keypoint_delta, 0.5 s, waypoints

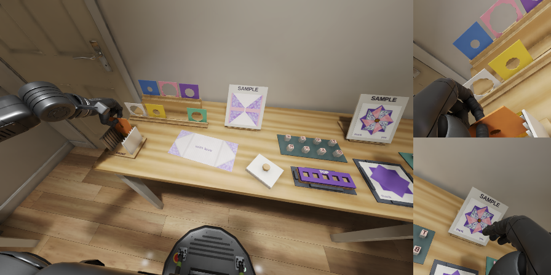R 573 225 218, 0 100 0, 41 0 91, 96, tips 15 -12 123, 21 106 124, 4 106 125, -13 107 122, -28 104 102. L -353 372 393, -4 99 12, -10 11 -99, 0, tips 18 -39 106, 20 -52 108, 6 -45 63, -10 -43 56, -22 -42 51. Base. Camera 492, -1 77 64, 100 2 0

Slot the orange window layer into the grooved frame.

R501500500499501501499501501t500500500 L500526500500500500500500500t501490494i501509494m500501500r500500500l500500500 B501501500
